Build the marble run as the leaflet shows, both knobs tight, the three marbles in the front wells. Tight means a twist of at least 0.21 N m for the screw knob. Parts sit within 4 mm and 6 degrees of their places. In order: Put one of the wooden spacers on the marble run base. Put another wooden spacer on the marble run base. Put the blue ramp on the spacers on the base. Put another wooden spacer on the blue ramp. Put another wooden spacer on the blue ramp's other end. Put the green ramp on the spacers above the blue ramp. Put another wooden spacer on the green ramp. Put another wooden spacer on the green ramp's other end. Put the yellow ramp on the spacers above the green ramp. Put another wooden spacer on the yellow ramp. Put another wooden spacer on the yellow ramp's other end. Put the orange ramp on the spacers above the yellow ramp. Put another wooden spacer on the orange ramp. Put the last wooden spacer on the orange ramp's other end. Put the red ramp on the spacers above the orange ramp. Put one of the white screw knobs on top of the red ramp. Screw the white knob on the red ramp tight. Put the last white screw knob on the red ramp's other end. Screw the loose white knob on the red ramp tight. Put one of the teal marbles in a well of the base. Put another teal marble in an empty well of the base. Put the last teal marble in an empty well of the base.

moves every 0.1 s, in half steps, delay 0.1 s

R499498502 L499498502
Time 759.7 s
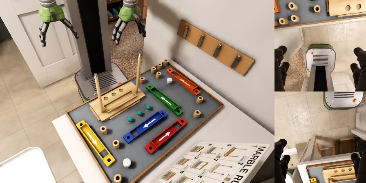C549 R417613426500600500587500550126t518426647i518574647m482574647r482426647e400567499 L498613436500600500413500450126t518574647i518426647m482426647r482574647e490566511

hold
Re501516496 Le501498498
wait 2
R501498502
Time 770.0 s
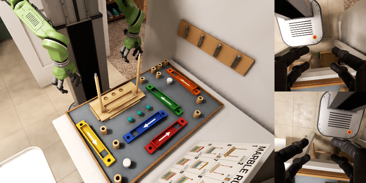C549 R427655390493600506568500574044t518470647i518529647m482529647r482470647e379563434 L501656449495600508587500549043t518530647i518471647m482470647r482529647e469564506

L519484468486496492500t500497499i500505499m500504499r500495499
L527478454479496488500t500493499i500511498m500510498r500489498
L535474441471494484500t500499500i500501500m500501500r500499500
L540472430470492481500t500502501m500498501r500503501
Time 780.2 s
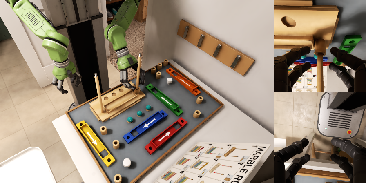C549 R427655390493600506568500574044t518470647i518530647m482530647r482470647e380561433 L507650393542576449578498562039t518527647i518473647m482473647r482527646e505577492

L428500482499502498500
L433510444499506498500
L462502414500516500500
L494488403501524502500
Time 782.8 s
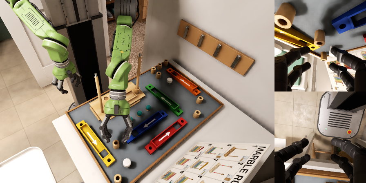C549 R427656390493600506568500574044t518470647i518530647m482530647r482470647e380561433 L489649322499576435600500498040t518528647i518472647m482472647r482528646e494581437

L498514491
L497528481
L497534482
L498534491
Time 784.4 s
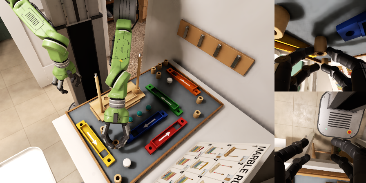C549 R427656390493600506568500574044t518470647i518530647m482530647r482470647e380561433 L489657318498576436600500497019t518517646i518482646m482494642r482507642e493580430

hold
hold
L501476502
L501452502
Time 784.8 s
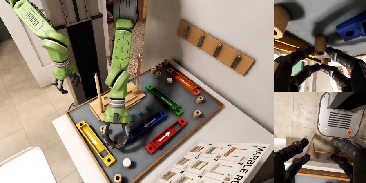C549 R427656390493600506568500574044t518470647i518530647m482530647r482470647e380561433 L489656318498577436600500497019t518517646i518482646m482494642r482507642e493580430

L500430506
L500416515
L499408525498500499500
L495406534
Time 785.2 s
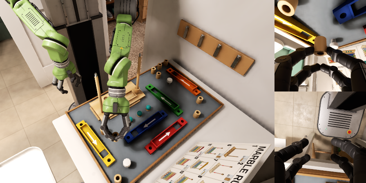C549 R427656390493600506568500574044t518470647i518530647m482530647r482470647e380561433 L489640320498576435600500497019t518517647i518482646m482494642r482507642e493580436

L489406539
L484406541
L481410545502500501500
L476412547
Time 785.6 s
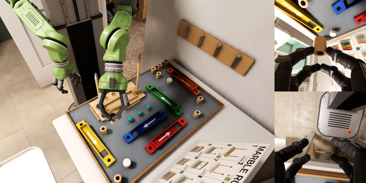C549 R427656390493600506568500574044t518470647i518530647m482530647r482470647e380561433 L486620329498576435600500497019t518517647i518482646m482494642r482507642e493579445

L471416552
L467422557
L467424559
L466426561
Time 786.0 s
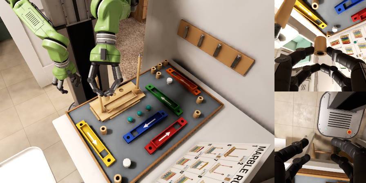C549 R427656390493600506568500574044t518470647i518530647m482530647r482470647e380561433 L480603340498576435600500497019t518517647i518482646m482494642r482507642e493577453

L465432559
L465442557
L472470548
L481498538
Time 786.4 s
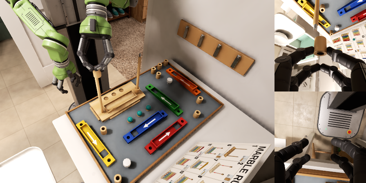C549 R427656390493600506568500574044t518470647i518530647m482530647r482470647e380561433 L472589353498576435600500497019t518517647i518482646m482494642r482507642e494574459

L490506522
hold
hold
hold
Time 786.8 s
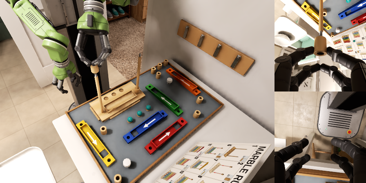C549 R427655390493600506568500574044t518470647i518530647m482530647r482470647e380561433 L470590357498576435600500497019t518517647i518482646m482494642r482507642e496574463

hold
hold
L502504501501498498500
L502506499499498496500
L501508498
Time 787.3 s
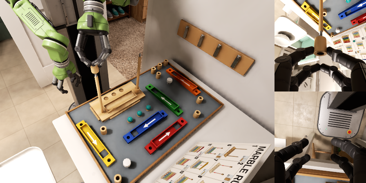C549 R427656390493600506568500574044t518470647i518530647m482530647r482470647e380561433 L470590357499576436600499498019t518517647i518482646m482494642r482507642e495574463

L500510500
L500512500
L499512502
L501510502
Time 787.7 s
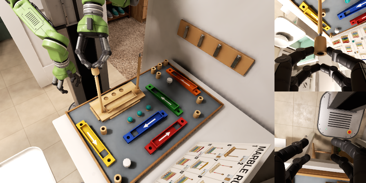C549 R427656390493600506568500574044t518470647i518530647m482530647r482470647e380561433 L470592356500576435600498498019t518517647i518482646m482494642r482507642e496574463

L502506501
hold
hold
hold
L500518500
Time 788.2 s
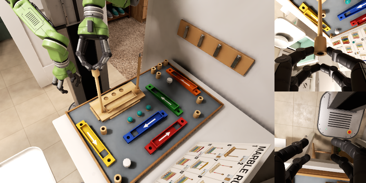C549 R427656390493600506568500574044t518470647i518530647m482530647r482470647e380561433 L470594357500576435600498498019t518517647i518482646m482494642r482507642e496575464

L499540502
L501562502
L502576501
L502586501
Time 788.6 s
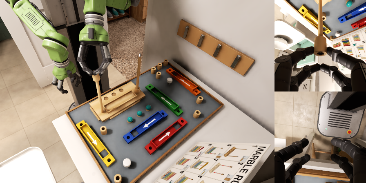C549 R427656390493600506568500574044t518470647i518530647m482530647r482470647e380561433 L470601357500576435600498498019t518517647i518482646m482494642r482507642e497576466

L500592500
L499596502
L501596502
L502594501
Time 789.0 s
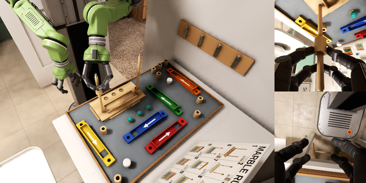C549 R427655390493600506568500574044t518470647i518530647m482530647r482470647e380561433 L470621357500576435600498498019t518517647i518482646m482494642r482507642e498579469

L501594502
L499592502
L499584502
L501568502
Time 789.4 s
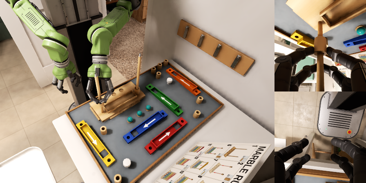C549 R427655390493600506568500574044t518470647i518530647m482530647r482470647e380561433 L470642357500576435600498498019t518517647i518482646m482494642r482507642e498582468

L501548502t500491497i500512496m500503499r500497499
L502526501t500497499i500504499m500501500r500499500
Lt500501500i500499500m500499500r500501500
Lt500501500i500499500m500499500r500501500
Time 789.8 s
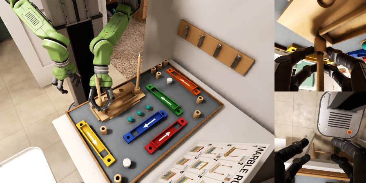C549 R427656390493600506568500574044t518470647i518530647m482530647r482470647e380561433 L470653357500576435600498498020t518518647i518482646m482494643r482507642e497583466

Lt500502500i500499500m500498500r500502500
Lt500502500i500498500m500497500r500503500
Lt500506500i500495500m500491501r500508501
Lt500507500i500492500m500485503r500514503
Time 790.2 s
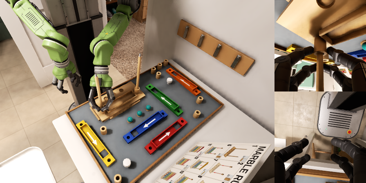C549 R427656390493600506568500574044t518470647i518530647m482530647r482470647e380561433 L470653357500576435600498498024t518520647i518480647m482492643r482509642e497583466

Li500494500m500486503r500514503
Li500497500m500489503r500511503
hold
Lm500496501r500503501
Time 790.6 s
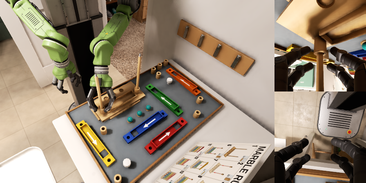C549 R427656390493600506568500574044t518470647i518530647m482530647r482470647e380561433 L470653357500576435600498498038t518527647i518473647m482477646r482523646e497583466

Lr500502500
hold
Lr500501500
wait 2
L500490523
L502476544t500502500i500498500m500497500r500503500
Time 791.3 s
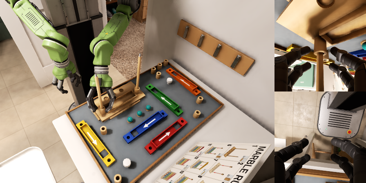C549 R427656390493600506568500574044t518470647i518530647m482530647r482470647e380561433 L470653357500576435600498498038t518527647i518473647m482473647r482527646e497583466

L512460555504504501500t500504500i500496500m500496500r500504500
L522444556506508500500t500503500
L536428541511514499500i500498500
L545414523515518498500
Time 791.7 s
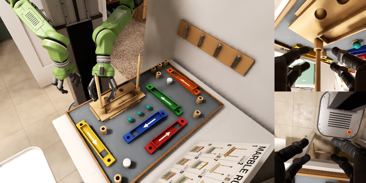C549 R427656390493600506568500574044t518470647i518530647m482530647r482470647e380561433 L472644367498578437600498495044t518530647i518470647m482470647r482530646e501580477

L550406514517522499500
L551406512519524497500
L551406510520524495500
L554410509520524495500
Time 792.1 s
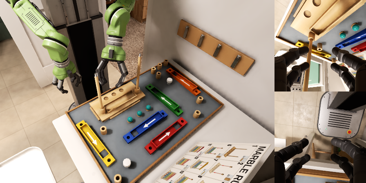C549 R427655390493600506568500574044t518470647i518530647m482530647r482470647e380561433 L482625372490585448598499479045t518530647i518470647m482470647r482531646e497575481

L559426498521526493500
L563448484523528492500
L564484464524528490500
L563518447522528489500
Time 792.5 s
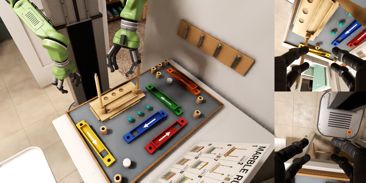C549 R427655390493600506568500574044t518470647i518530647m482530647r482470647e380561433 L494610373485592463592499461045t518530647i518470647m482469647r482531646e493572469

L557544439520526489500
L549562435518524488500
L545572436516524488500
L541574437516524488500
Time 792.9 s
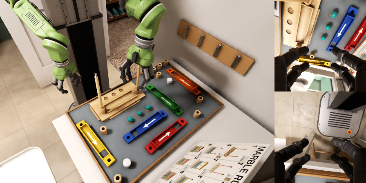C549 R427655390493600506568500574044t518470647i518530647m482530647r482470647e380561433 L506618361487597481582500443045t518530647i518470647m482469647r482531646e498572447

L537578442514524485500
L532582445513526485500
L526584453511524484500
L521578462508522486500
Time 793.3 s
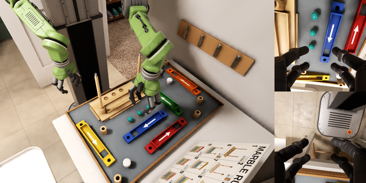C549 R427656390493600506568500574044t518470647i518530647m482530647r482470647e380561433 L515635348493600495570501429045t518530647i518470647m482469647r482531646e502571427

L512566479505514491500
L505550491501506496500
L501528498499502498500
hold
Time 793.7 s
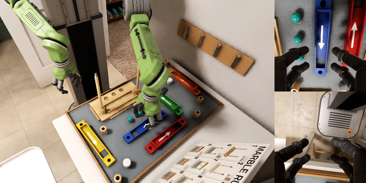C549 R427656390493600506568500574044t518470647i518530647m482530647r482470647e380561433 L518650343499600501562502421045t518530647i518470647m482469647r482531646e504569416

hold
hold
L499516502
L499534502
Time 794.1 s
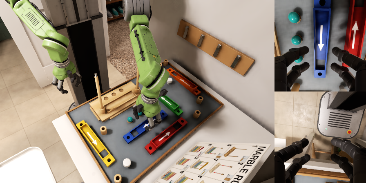C549 R427656390493600506568500574044t518470647i518530647m482530647r482470647e380561433 L518651342500600501561501421045t518530647i518470647m482469647r482531646e504570415

L499542502498500499500
L500542500
L502538501
L501530502
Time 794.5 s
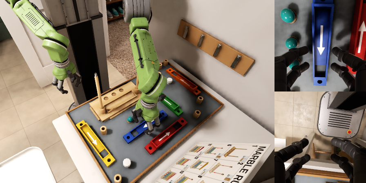C549 R427656390493600506568500574044t518470647i518530647m482530647r482470647e380561433 L518659342500600500561500421045t518530647i518470647m482469647r482531646e504570413

L499516504
hold
L500498500
Lt500497500i500503500m500503500r500498500
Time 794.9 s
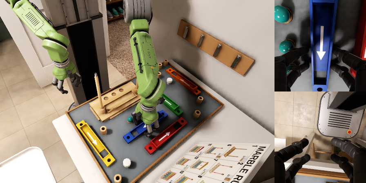C549 R427656390493600506568500574044t518470647i518530647m482530647r482470647e380561433 L518664342500600500561500421045t518530647i518470647m482469647r482531646e504569411

Lt500494500i500505500m500505500r500495500
Li500505500m500505500
Lt500494500i500505500m500505500r500495500
Lt500500499i500505500m500505500r500495500
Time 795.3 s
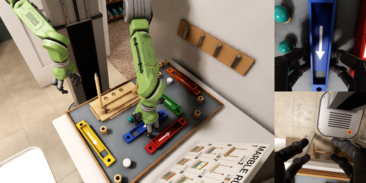C549 R427656390493600506568500574044t518470647i518530647m482530647r482470647e380561433 L518664342500600500561500421036t518525647i518474647m482474647r482527646e504569411

Li500501500m500501500
Lt500488496i500516495m500516495r500486496
Lt500476491i500530487m500530487r500472488
Lt500469487i500541478m500541478r500460479
Lt500472488i500539480m500539480r500463481
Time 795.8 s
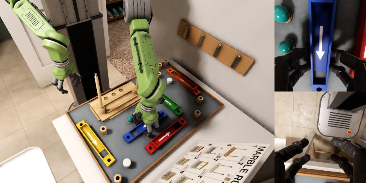C549 R427656390493600506568500574044t518470647i518530647m482530647r482470647e380561433 L518664342500600500561500421031t518524646i518476646m482476646r482524646e504569411

Lt500474489i500537482m500537482r500465483
Lt500475490i500535484m500534484r500467485
Lt500476490i500533485m500533485r500468486
L499494502t500477491i500532486m500532486r500470487
L499476502m500531486
L499454504t500478491m500531487
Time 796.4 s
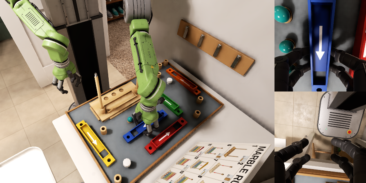C549 R427656390493600506568500574044t518470647i518530647m482530647r482470647e380561433 L518663342500600500561500421031t518523646i518476646m482476646r482523646e504569412

L496434513r500471487
L489418524
L482412536
L475412545e485512554
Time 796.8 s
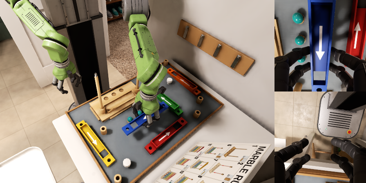C549 R427656390493600506568500574044t518470647i518530647m482530647r482470647e380561433 L516648345500600499562499421031t518523646i518476646m482476646r482523646e502571419

L469414545
L464412540
L459412534
L458412532
